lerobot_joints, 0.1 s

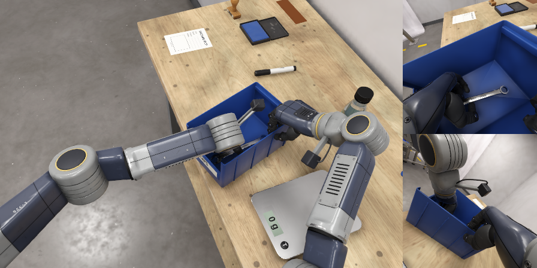R joints 24 83 -39 30 92 -84 -65, 691 -187 111, 12 28 -95, 39 87 31, 0, tips 15 37 124, 21 51 125, 5 51 124, -12 50 122, -28 53 109. L joints -19 85 -73 28 47 -82 113, 671 -99 9, 16 -41 -90, -53 -80 27, 14, tips 17 -26 107, 18 -67 108, 6 -43 70, -10 -41 60, -22 -39 54. Torso joints 509. Camera 177 -226 797, 52 24 -82, 41 -91 -1
{"right_j1.pos": 23.6, "right_j2.pos": 83.0, "right_j3.pos": -39.3, "right_j4.pos": 29.9, "right_j5.pos": 91.8, "right_j6.pos": -83.7, "right_j7.pos": -65.3, "right_grip.pos": 0, "right_thumb_x.pos": 15.2, "right_thumb_y.pos": 37.1, "right_thumb_z.pos": 124.3, "right_index_x.pos": 20.7, "right_index_y.pos": 51.1, "right_index_z.pos": 125.2, "right_middle_x.pos": 4.5, "right_middle_y.pos": 51.2, "right_middle_z.pos": 123.9, "right_ring_x.pos": -12.4, "right_ring_y.pos": 50.4, "right_ring_z.pos": 121.5, "right_little_x.pos": -27.8, "right_little_y.pos": 52.8, "right_little_z.pos": 109.1, "left_j1.pos": -19.2, "left_j2.pos": 85.4, "left_j3.pos": -73.5, "left_j4.pos": 28.0, "left_j5.pos": 47.5, "left_j6.pos": -82.0, "left_j7.pos": 113.2, "left_grip.pos": 14, "left_thumb_x.pos": 17.3, "left_thumb_y.pos": -26.2, "left_thumb_z.pos": 106.9, "left_index_x.pos": 17.7, "left_index_y.pos": -67.0, "left_index_z.pos": 107.9, "left_middle_x.pos": 6.3, "left_middle_y.pos": -43.0, "left_middle_z.pos": 69.5, "left_ring_x.pos": -10.4, "left_ring_y.pos": -41.5, "left_ring_z.pos": 59.6, "left_little_x.pos": -21.5, "left_little_y.pos": -38.9, "left_little_z.pos": 54.3, "t1.pos": 508.5}

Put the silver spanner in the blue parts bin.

{"right_j1.pos": 23.6, "right_j2.pos": 83.0, "right_j3.pos": -39.3, "right_j4.pos": 30.1, "right_j5.pos": 91.8, "right_j6.pos": -83.7, "right_j7.pos": -65.3, "right_grip.pos": 0, "right_thumb_x.pos": 15.3, "right_thumb_y.pos": 49.1, "right_thumb_z.pos": 120.3, "right_index_x.pos": 20.1, "right_index_y.pos": 44.0, "right_index_z.pos": 122.3, "right_middle_x.pos": 3.9, "right_middle_y.pos": 48.4, "right_middle_z.pos": 122.2, "right_ring_x.pos": -12.1, "right_ring_y.pos": 48.8, "right_ring_z.pos": 120.9, "right_little_x.pos": -27.5, "right_little_y.pos": 52.1, "right_little_z.pos": 108.9, "left_j1.pos": -19.1, "left_j2.pos": 85.4, "left_j3.pos": -73.5, "left_j4.pos": 28.1, "left_j5.pos": 47.5, "left_j6.pos": -82.0, "left_j7.pos": 113.2, "left_grip.pos": 14, "left_thumb_x.pos": 17.4, "left_thumb_y.pos": -26.5, "left_thumb_z.pos": 106.7, "left_index_x.pos": 17.6, "left_index_y.pos": -67.4, "left_index_z.pos": 107.8, "left_middle_x.pos": 6.3, "left_middle_y.pos": -43.8, "left_middle_z.pos": 72.7, "left_ring_x.pos": -10.5, "left_ring_y.pos": -41.6, "left_ring_z.pos": 62.3, "left_little_x.pos": -21.0, "left_little_y.pos": -39.1, "left_little_z.pos": 56.6, "t1.pos": 508.6}
